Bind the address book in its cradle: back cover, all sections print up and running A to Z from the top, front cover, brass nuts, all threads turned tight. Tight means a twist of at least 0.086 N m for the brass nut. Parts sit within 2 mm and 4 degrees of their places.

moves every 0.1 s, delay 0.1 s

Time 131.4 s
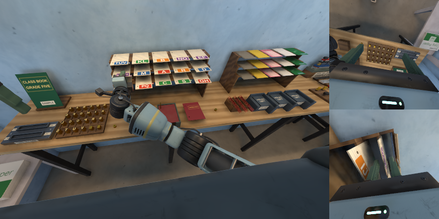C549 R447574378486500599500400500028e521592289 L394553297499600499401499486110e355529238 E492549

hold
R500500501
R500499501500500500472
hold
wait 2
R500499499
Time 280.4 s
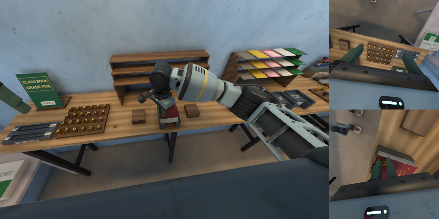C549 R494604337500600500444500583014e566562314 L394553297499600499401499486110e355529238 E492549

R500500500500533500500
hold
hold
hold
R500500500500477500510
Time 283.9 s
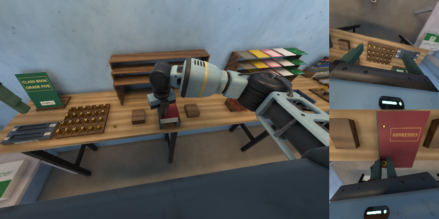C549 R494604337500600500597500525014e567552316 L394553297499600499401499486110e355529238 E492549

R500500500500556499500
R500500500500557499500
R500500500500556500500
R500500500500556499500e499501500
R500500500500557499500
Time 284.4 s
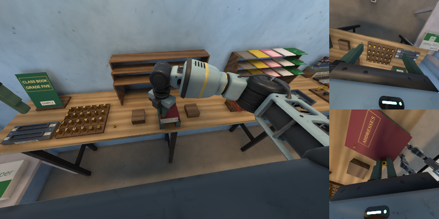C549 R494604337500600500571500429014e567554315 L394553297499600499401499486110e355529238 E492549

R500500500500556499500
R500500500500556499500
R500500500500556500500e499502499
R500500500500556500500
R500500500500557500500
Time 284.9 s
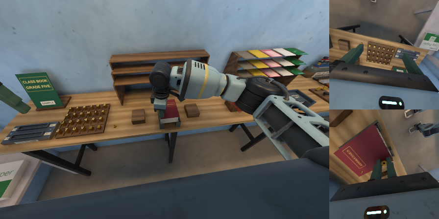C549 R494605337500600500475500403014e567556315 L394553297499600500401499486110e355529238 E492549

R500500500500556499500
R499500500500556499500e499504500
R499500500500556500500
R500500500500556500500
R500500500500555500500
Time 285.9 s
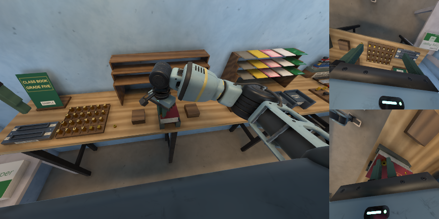C549 R494605337500600500428500569014e566561314 L394553297499600499401499486110e355529238 E492549

R500500500500553500500
R500500499500533499500
hold
hold
R500500500499500500500
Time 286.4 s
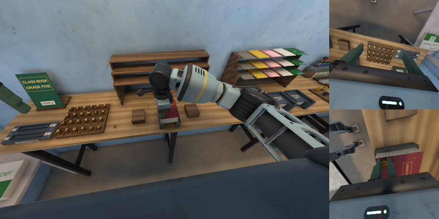C549 R494605337500600500480500598014e565564314 L394553297499600499401499486110e355529238 E492549

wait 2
R499500500500477500510
R499500500500454500509
R500500500499444500500e502490502
R501500500499444500500
R501499500500444501500
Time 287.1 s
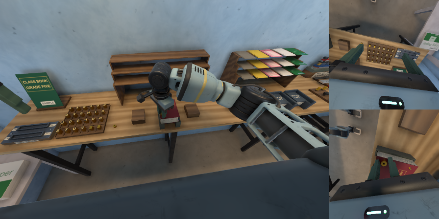C549 R493605337500600500433500574023e566562314 L394553297499600499401499486110e355529238 E492549

R500500500500444501500
R500500500500444500500e501492502
R500500500500444500500
R500500500500444500500
R500500500500444500500
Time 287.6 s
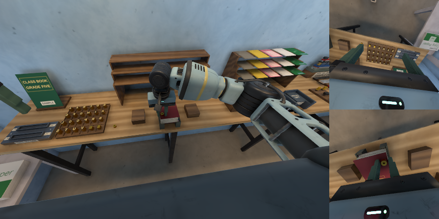C549 R494604337500600500402500480023e567558315 L394553297499600499401499486110e355529238 E492549

R500500500500443500500
R500500500499444500500e501492501
R500500500499444500500
R500500501500444501500
R500500500500443501500
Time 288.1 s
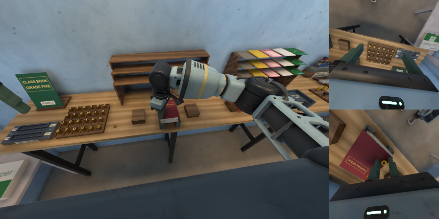C549 R494605337500600500468500405023e567555315 L394553297499600499401499486110e355529238 E492549

R500499500500444500500
R500500500500444500500e500493501
R500500500500444500500
R500500500500444501500
R500500500500444501500
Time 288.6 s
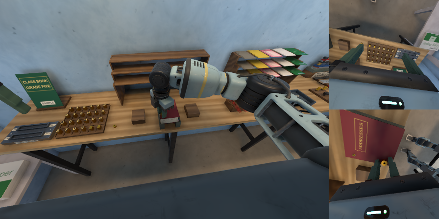C549 R494604337500600500566500424023e567553316 L394553297499600499401499486110e355529238 E492549

R500500500500443500500
R500500500500444500500e500494501
R500500500500444500500
R500500500500444501500
R500500500500443501500
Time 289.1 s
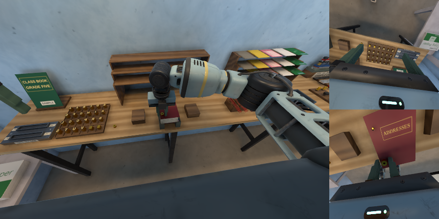C549 R494604337500600500600500508023e567551316 L394553297499600499401499486110e355529238 E492549

R501500500500451500476e500496500
R500500500500490500500
R499499500500532500500
R500500500500552500500
R500500500500556500500e500501500
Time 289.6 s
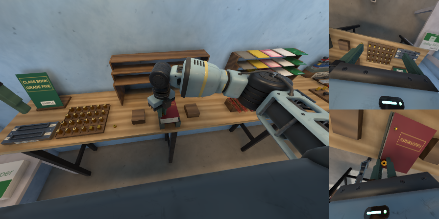C549 R494605337500600500579500562014e567551316 L394553297499600499401499486110e355529238 E492549

R500500500500556500500
R500500500500557499500
R500500500500556499500
R500500500500556500500e500502500
R500500500500556500500
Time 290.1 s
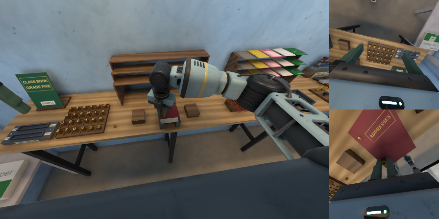C549 R494605337500600500593500464014e567553316 L394553297499600499401499486110e355529238 E492549

R500500500500556499500
R500500500500557499500
R500500500500555500500e499502500
R500500500500485500500
hold
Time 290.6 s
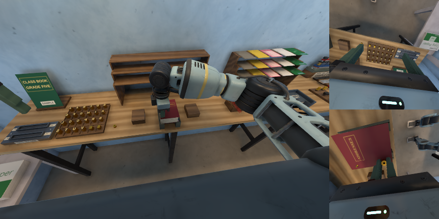C549 R494604337500600500517500401014e567555315 L394553297499600499401499486110e355529238 E492549

hold
hold
R500500500500500500500
R500500500500501500500
R499500501500505500500
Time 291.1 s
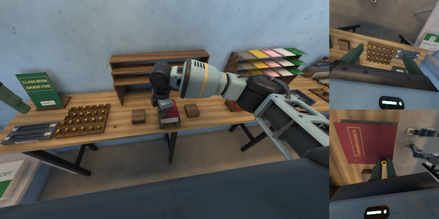C549 R494604337500600500539500408014e567554316 L394553297499600499401499486110e355529238 E492549

R499500501500507500500
R499500500500505500500
hold
hold
R500500500500501500518 L502504503500498500460
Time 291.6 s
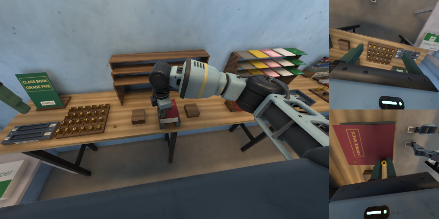C549 R494604337500600500533500406014e567554316 L394553297499600499401499486110e355529238 E492549

R500499500 L506509507500495500460
R499493501 L512517512500490500460
R501487500 L517523517500485500460
R506484499500502500500 L520527521500483500460
R514484497500503500500 L521529523500481499466
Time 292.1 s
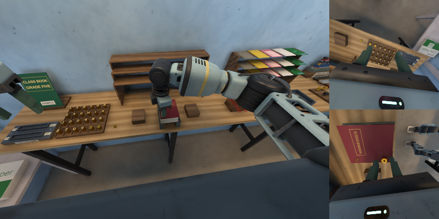C549 R494601337500600500532500405032e567553316 L400561303499600499405499469058e356529242 E492549

R528487493500507500500 L522531524500481499500
R542490490500510500500 L523531524501481500500
R551492488499512500500 L523531524501481500500e512503525
R553492487499513500500 L522530524500481500500
R554491486499513500500 L522531524500480500500
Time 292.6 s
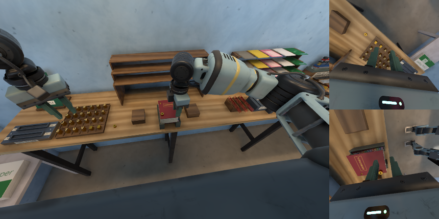C549 R513595332500600500517500401032e583551313 L412578315500600499422499438032e361532255 E492549

R554491486499513500500 L522531523501481500500
R554491487500513500500e549493473 L522530524501481500500
R554491487500513499500e547491470 L522531524501481499500
R553491487499513499500 L521533522500482499500
R554491487499513500500 L518536520500484500500
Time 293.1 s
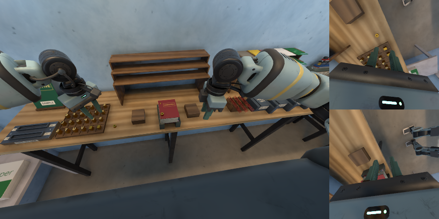C549 R542590325500600501492501400032e610548299 L424594328500600500449500414032e370537269 E492549

R554491487500513500500 L513537515501488500500
R554491487500513500500 L508536509501493500500e509513509
R551491487500513499500 L503536504501497500500
R545492488499511499500 L501535501500499500500
R533495492499508500500 L500529500
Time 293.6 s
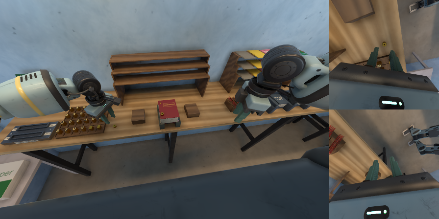C549 R570585317500600501469501405032e631545276 L429614333500600500463500407032e377545277 E492549

R521497496500505500500 L500519501
R510498498 L500509500
hold
L500500500
hold
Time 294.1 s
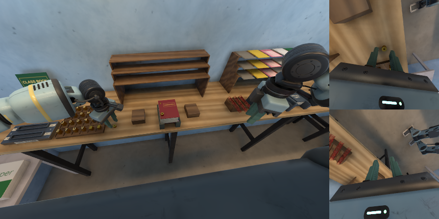C549 R578584315500600500463500407032e636543267 L429621333500600500463500407032e378549277 E492549

hold
hold
L500506500
L500512501
L500515500
L500513500
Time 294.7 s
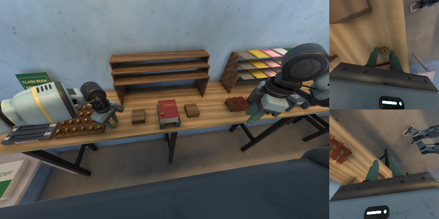C549 R578584315500600500463500407032e636544267 L429625333500600500463500407032e378550278 E492549

L500507500
hold
hold
L500500500500500500468
hold
hold
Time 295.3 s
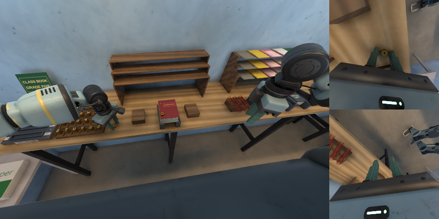C549 R578584315500600500463500407032e636543267 L429627333500600500463500407032e379552278 E492549

hold
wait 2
L500496500
L500490500
L500478500
L500465499
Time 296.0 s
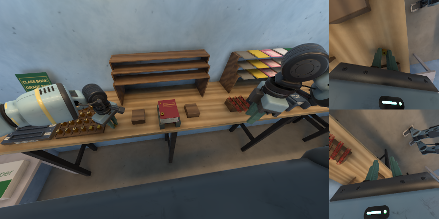C549 R578584315500600500463500407032e636543267 L429626333500600500463500407015e378551278 E492549

L502455500500499500500
L505452502500497500500e500476501
L513458505500493500500e507478507
L523471508500488500500e515485513
L530484511499484500500
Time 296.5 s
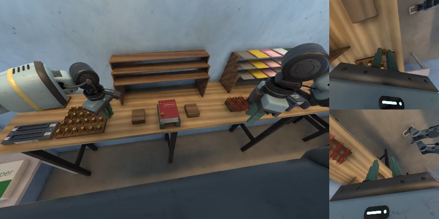C549 R578584315500600500463500407032e636544267 L432604334500600500468500405015e378541278 E492549

L534491514500482500500
L536496514500482500500
L536496514500481500500
L536497514500481500500
L536497514501481500500
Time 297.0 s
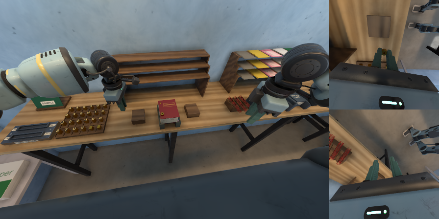C549 R578584315500600500463500407032e636543267 L448598340500600499496499400015e393539289 E492549

L536497514501481500500
L536496514500482499500
L536497513500482499500
L536497513500481500500
L535497514501481500500
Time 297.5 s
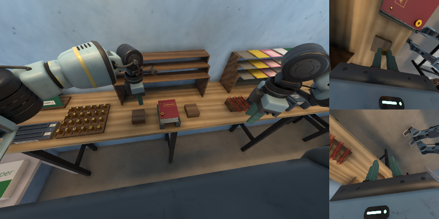C549 R578584315500600500463500407032e636544267 L469597348500600499534499406015e411538296 E492549

L536496514501481500500
L534497513500483500500
L529498511500485500500
L521502508501489500500
L511507505501494500500
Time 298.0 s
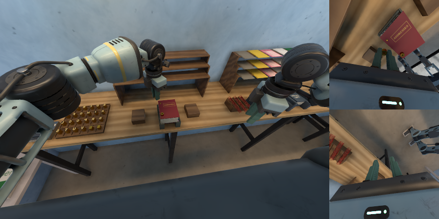C549 R578584315500600500463500407032e635543267 L487595355500600499563499422015e433538300 E492549

L504509503
L501505501500499500500
hold
hold
hold
